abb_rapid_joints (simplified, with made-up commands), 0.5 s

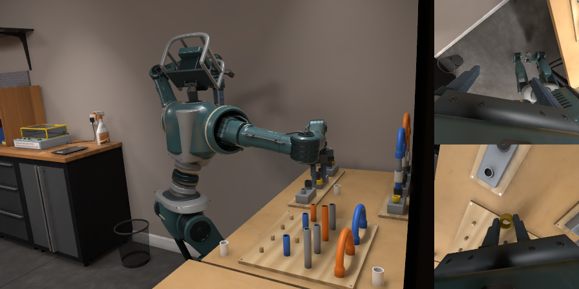R joints 64 76 -65 119 -96 93 -32, 374 -343 124, 0 -1 -100, 96 -28 0, 29. L joints 0 132 34 114 142 -96 25, 302 269 412, 0 -1 -100, -27 -96 1, 110. Torso joints 394. Base. Camera -625 -1344 585, 48 85 -21, 86 -50 -8
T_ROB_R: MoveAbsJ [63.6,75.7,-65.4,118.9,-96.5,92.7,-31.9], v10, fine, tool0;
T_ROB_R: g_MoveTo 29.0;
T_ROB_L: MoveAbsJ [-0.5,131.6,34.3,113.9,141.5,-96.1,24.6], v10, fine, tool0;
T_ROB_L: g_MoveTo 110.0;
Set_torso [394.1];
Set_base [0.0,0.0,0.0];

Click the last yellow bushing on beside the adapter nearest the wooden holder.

T_ROB_R: MoveAbsJ [62.4,62.7,-67.6,119.5,-102.1,94.4,-19.6], v200, fine, tool0;
T_ROB_R: g_MoveTo 0.1;
Set_base [0.1,0.1,0.0];
